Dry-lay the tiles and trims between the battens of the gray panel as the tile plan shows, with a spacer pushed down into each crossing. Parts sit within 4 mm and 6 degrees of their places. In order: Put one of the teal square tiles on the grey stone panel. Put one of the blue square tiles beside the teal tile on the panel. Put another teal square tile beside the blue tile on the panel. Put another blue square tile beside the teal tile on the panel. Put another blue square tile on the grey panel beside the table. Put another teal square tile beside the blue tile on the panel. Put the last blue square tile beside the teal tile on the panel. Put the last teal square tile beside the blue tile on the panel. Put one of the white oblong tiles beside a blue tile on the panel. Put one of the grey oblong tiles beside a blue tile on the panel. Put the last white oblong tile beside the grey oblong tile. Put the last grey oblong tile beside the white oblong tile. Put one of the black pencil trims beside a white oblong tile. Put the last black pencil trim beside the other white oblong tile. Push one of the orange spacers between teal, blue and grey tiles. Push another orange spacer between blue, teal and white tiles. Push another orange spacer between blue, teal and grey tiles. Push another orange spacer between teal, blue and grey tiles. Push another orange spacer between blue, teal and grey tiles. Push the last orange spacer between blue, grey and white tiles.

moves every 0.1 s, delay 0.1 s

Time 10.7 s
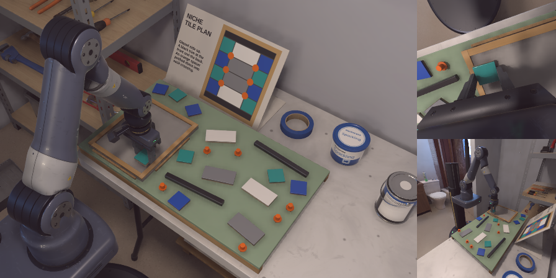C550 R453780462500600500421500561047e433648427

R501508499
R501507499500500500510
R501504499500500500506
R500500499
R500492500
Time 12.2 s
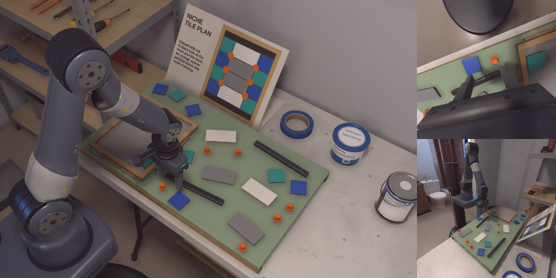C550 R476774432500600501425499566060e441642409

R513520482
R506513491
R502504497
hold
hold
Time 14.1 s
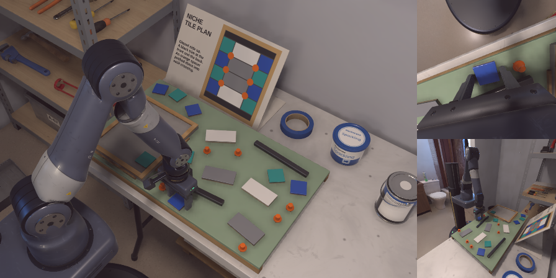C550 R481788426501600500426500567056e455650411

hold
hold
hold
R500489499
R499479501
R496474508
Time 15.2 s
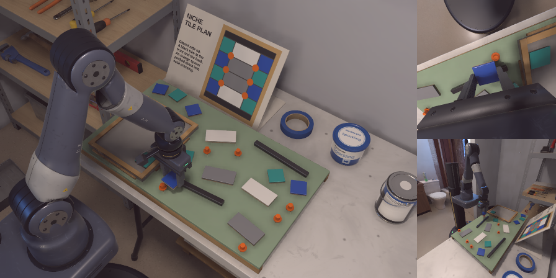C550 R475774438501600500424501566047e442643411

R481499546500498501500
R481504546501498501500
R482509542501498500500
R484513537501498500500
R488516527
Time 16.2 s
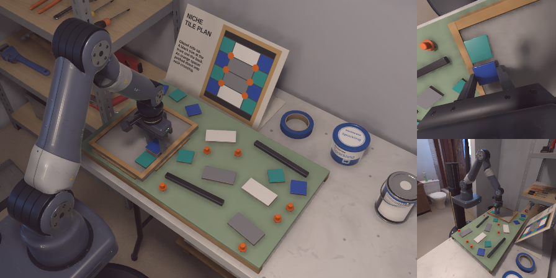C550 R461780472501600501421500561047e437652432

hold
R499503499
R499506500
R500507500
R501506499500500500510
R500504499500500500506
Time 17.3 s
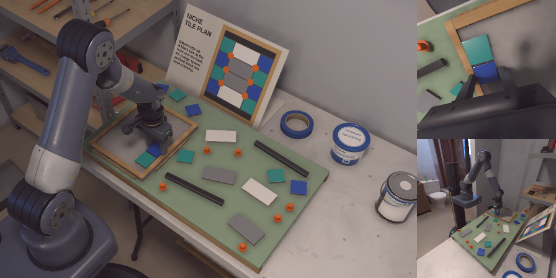C550 R461784472501600500421500561053e438654434

R500492499
R500485501500500500507
R502480511
R505478524500501500500
R508482536500502500500
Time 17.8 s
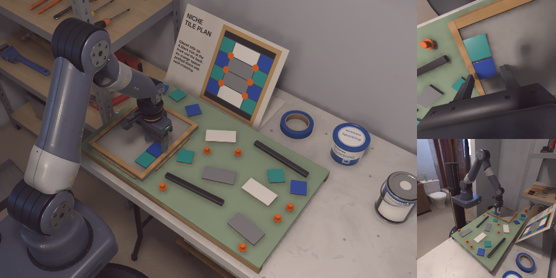C550 R462778474501600500421500561060e436651432

R510487544500503500500
R511492550500503500500
R511496550500503500500
R511499550501503500500
R510501550501503500500
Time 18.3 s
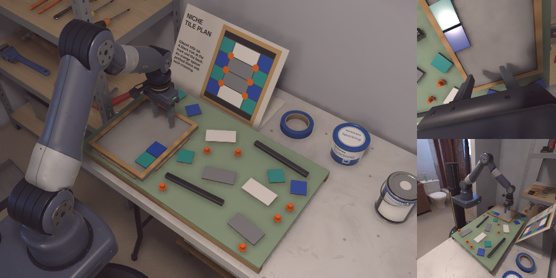C550 R467772498501600500424501565060e437660441

R511503551501503500500
R511506549501503500500
R510510546
R508514541501502500500
R507516531501503500500
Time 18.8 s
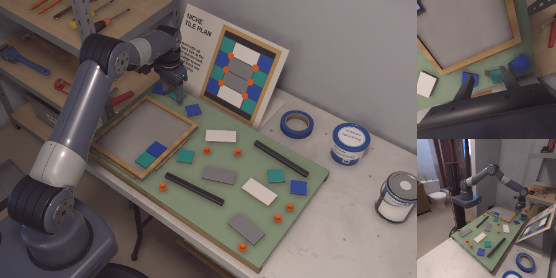C550 R473774526500600500428500569060e441681456

R505516521
R503510511
hold
hold
hold
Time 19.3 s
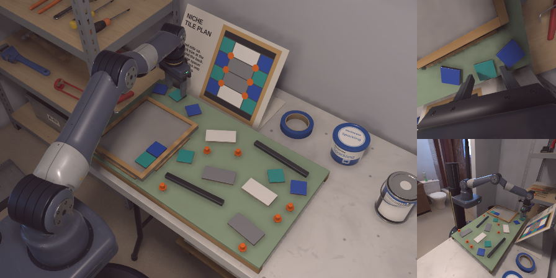C550 R475781536500600500430500571060e442696463

hold
hold
hold
R500498498
hold
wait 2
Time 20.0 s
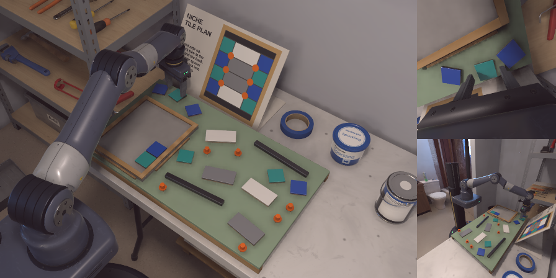C550 R475781536500600501430500571060e442696463

R502507499
R503515499
R502515499
R501509499
R500504499
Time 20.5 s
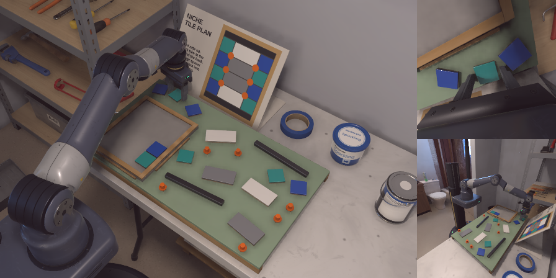C550 R476786536500600501430500571060e443699463

hold
hold
R500499499500501500478
hold
R500499499500500500500
hold
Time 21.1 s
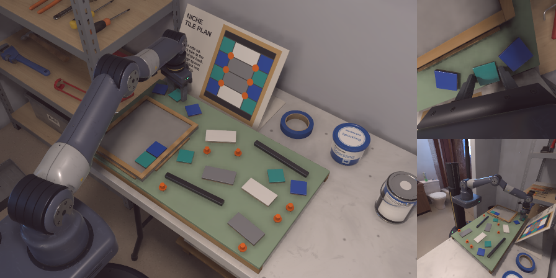C550 R476787536500600501430500572050e443700464

hold
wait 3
R500489499
R500479497
R499473488500499500500
R497473477500498500500
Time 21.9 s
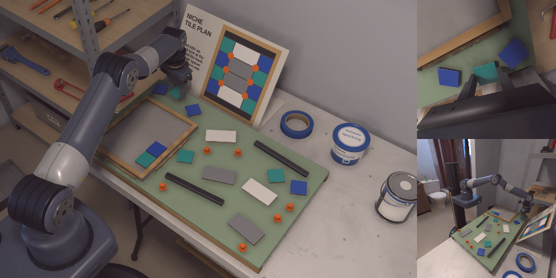C550 R476783536500600501430500571047e443697463

R496475464500497500500
R495482453499497500500
R495488448499497500500
R494493446500497500500
R494499445500497500500
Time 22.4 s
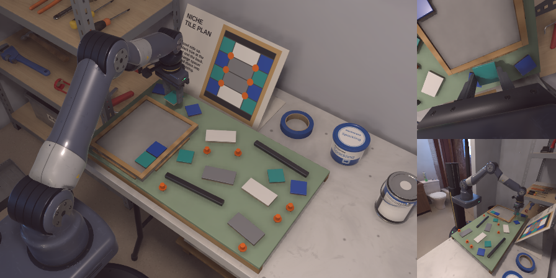C550 R474772516501600501426500568047e441671450

R493503445499496501500
R494507449499496501500
R495511455500497500500
R496515465500498500500
R496516475499498500500
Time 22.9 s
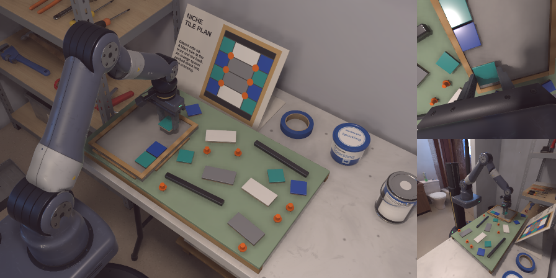C550 R471775488500600501422500563047e440657437

R498510488
hold
hold
hold
R499503499
R499507499
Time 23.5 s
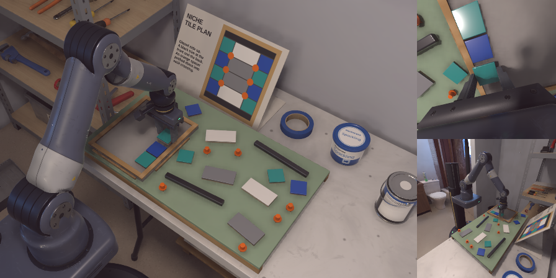C550 R470780482500600500421500561047e441657436

R500508499
R501506499501500500510
R500503499501500500506
R500500499500500500500
hold
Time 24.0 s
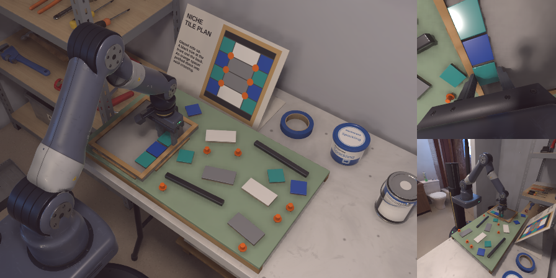C550 R469783482500600501421500561047e442659438

hold
hold
R499498499
R499492499
R501485500500501500507
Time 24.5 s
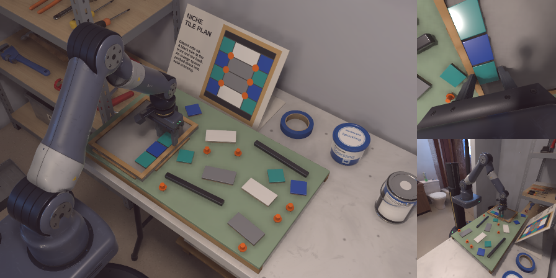C550 R469783482500600500421500561053e442659438

R504480506500504500500
R508478514500508500500
R514480524500512500500
R519485531500515500500
R521492535500516500500
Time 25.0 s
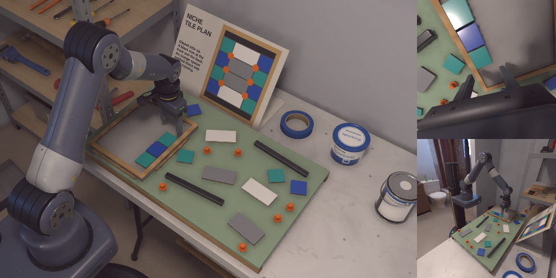C550 R474773490500600500431500572060e441657437

R521497537500516500500
R521502537501516500500
R521506536501516500500
R519511531500515500500
R515515526500515499500
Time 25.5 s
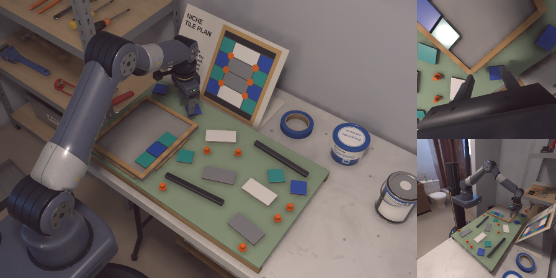C550 R486773510500600500456500590060e446671447

R510516518501513499500
R507515511501509500500
R504509504501505500500
R501503500
hold
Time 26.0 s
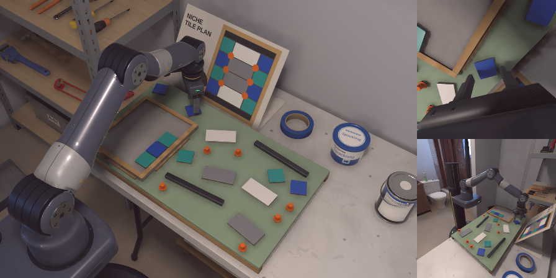C550 R490780518500600500473500596060e450684454

hold
R500508499
R499516499
R499515499
R500509499
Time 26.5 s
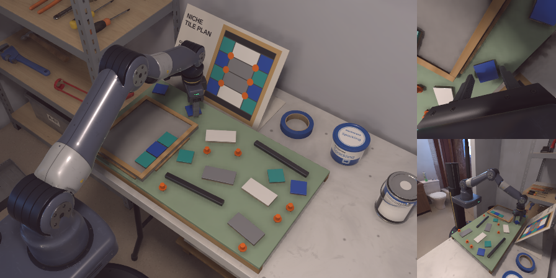C550 R490785518500600500473500596060e451687454

R500505499
hold
hold
R500498499500499500478
hold
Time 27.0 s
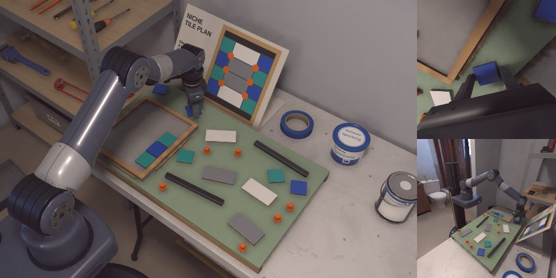C550 R490787518500600500472500596060e451688455

R500499499500500500500
hold
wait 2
R500490499
R500480499
R498476497500496500500
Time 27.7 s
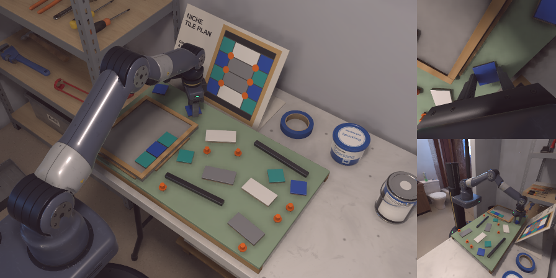C550 R490786518500600500472500596047e451687455

R496478492500492500500
R493478485500488500500
R490480478500485500500
R487486473500484500500
R486491469500484500500
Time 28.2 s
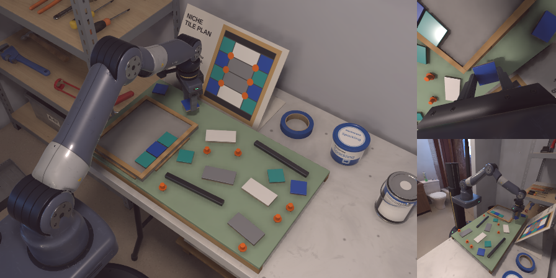C550 R487774512500600501456500590047e448675449

R486498468500485500500
R486504470499485500500
R487509475499484500500
R490513480500484501500
R494514486500487501500
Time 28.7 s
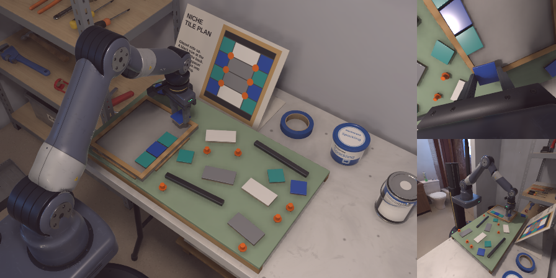C550 R479774496501600500431500572047e444663441

R496513491500491500500
R498508496
R499502498500499500500
hold
hold
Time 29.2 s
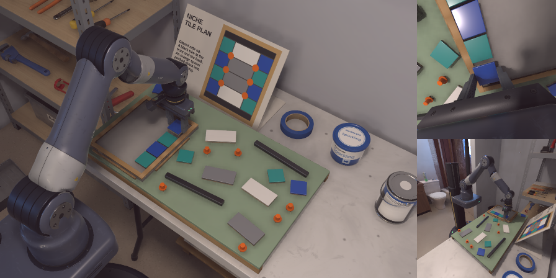C550 R477780492500600500421500562047e444663441

R499502500
R499505500
R499507500
R500506499500499500510
R500504498500499500506
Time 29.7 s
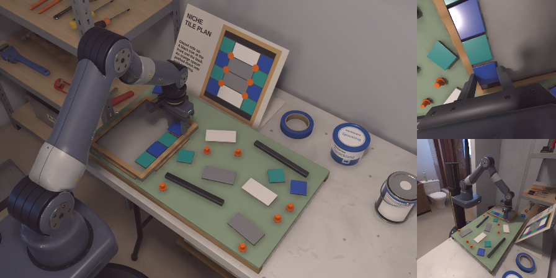C550 R477783492500600500421500561048e445665442

hold
R500499499
R500497500
R500491500
R499484501500500500507
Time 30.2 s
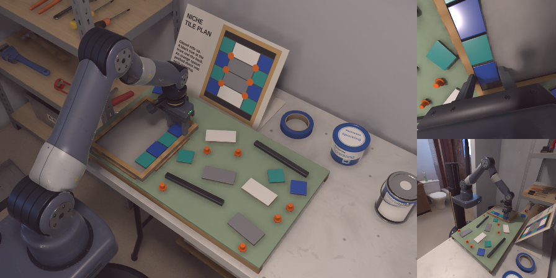C550 R477783492500600500421500561053e445665442

R496479510500498500500
R493477522500495500500
R488481535500493500500
R485487544500492500500
R483492548500491500500
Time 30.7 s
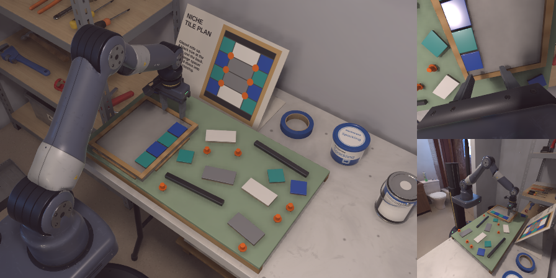C550 R473772504500600500416500554060e441664444

R483497549501490500500
R484502549501490500500
R484505548500491500500
R484510546500491500500
R485514541501491500500
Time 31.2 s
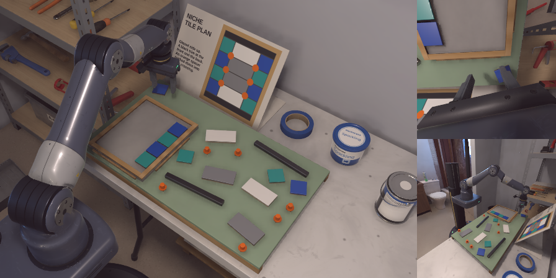C550 R464773532500600499408500538060e436680458

R490517530501492500500
R494517519501494500500
R497511509
hold
hold
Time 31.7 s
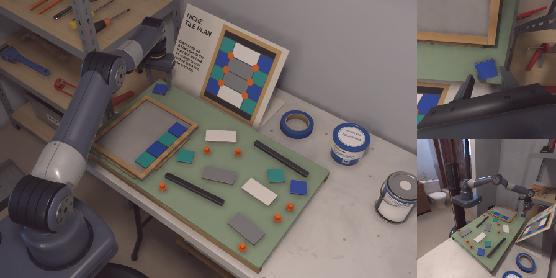C550 R460780544500600500404500528060e434700467

hold
R501508499501500500500
R501516499
R501515499
R501509499
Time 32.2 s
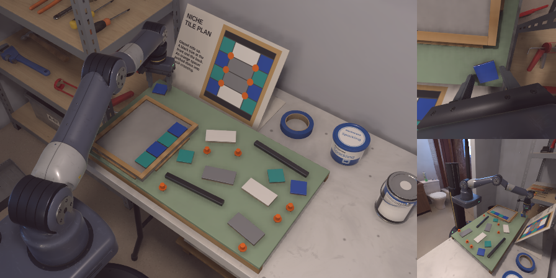C550 R460785544500600501404500528060e434701467

hold
hold
R500499499
R500499499500500500478
hold
hold
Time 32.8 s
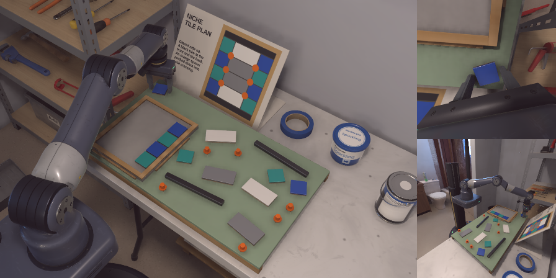C550 R460787544500600501404500528059e435703467

hold
hold
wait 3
R500489499
R499479497
R493473489501502500500
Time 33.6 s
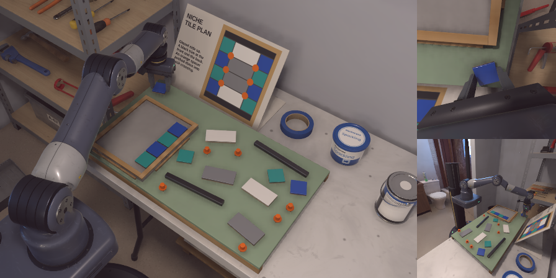C550 R460784544500600501404500528047e435702467

R486474479500504500500
R480477467500506500500
R475483458500507500500
R472487453500508500500
R472492452499508500500
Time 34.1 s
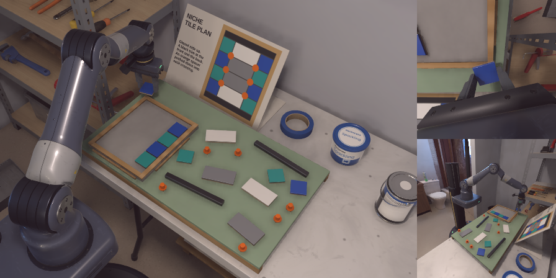C550 R450773528501600502407500538047e429677458

R471496452499508501500
R471498452499508501500
R471501452500508500500
R471504452500508500500
R473508454499508501500
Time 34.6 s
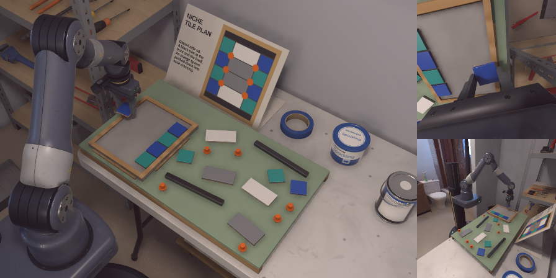C550 R432773500501600502415500553047e420654442

R475511459499507501500
R481514468500506500500
R487515478500505500500
R493510488
hold
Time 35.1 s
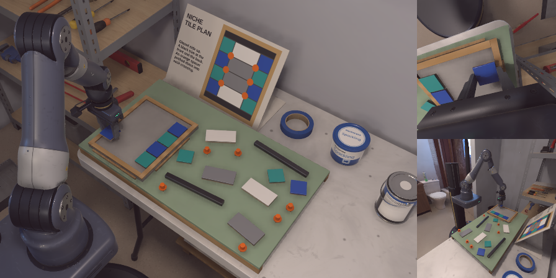C550 R423780485501600501421500561047e416651439

hold
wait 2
R501503499
R501506499
R500507500
R499507500500500500510
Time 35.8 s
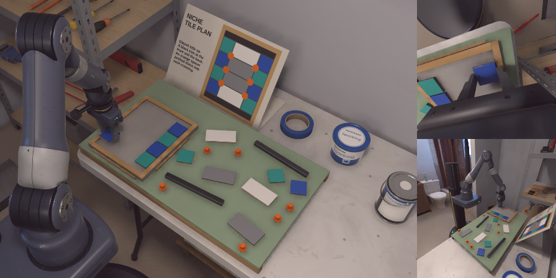C550 R423782485500600501421500561047e416652440

R500504499500500500506
R500501499
hold
R500498499
R501491499
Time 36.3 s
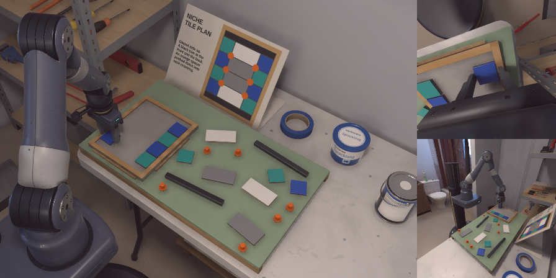C550 R423784485500600501421500561053e416654441

R502485499500501500507
R508481497500505500500
R515481494500509500500
R524484492500513500500
R532487490500516500500
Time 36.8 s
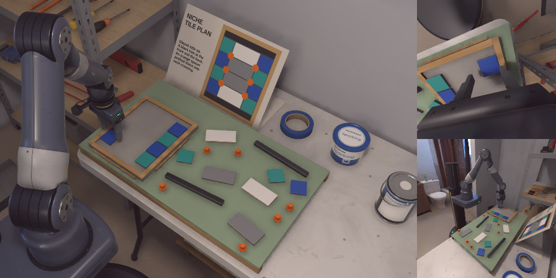C550 R426776484500600501426500567060e417649436

R536491489500518500500
R537493488500518500500
R538495488500518500500
R539497488500518500500
R539499488500518500500
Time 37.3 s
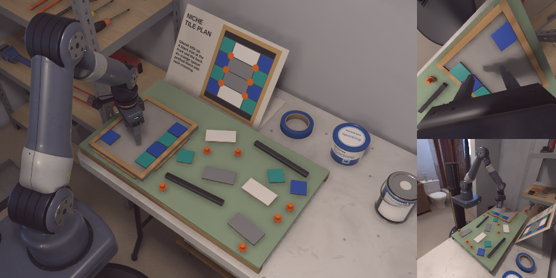C550 R446771478500600501451499587060e426647430

R538501488500517499500
R538503487500518499500
R538504488500518500500
R538506488500518500500
R536508488500518499500
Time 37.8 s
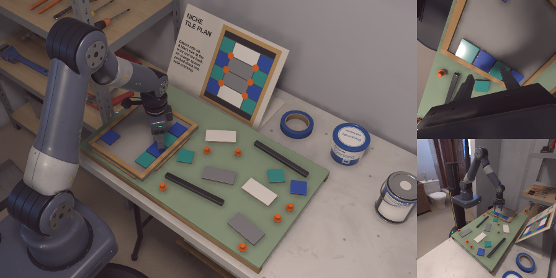C550 R467772472500600501484499599060e437649428

R532510489500518499500
R527512491500517500500
R519514494500514500500
R512513496500510499500
R505508497500506499500
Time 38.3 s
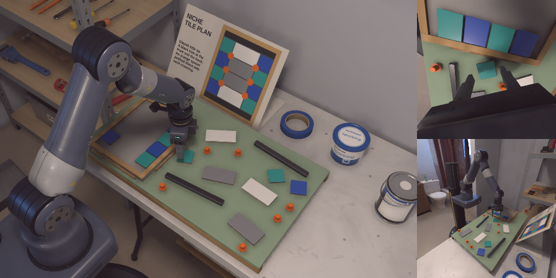C550 R483779467500600501516500599060e448655428

hold
R500499499500500500500
hold
hold
R500508499
R500516499
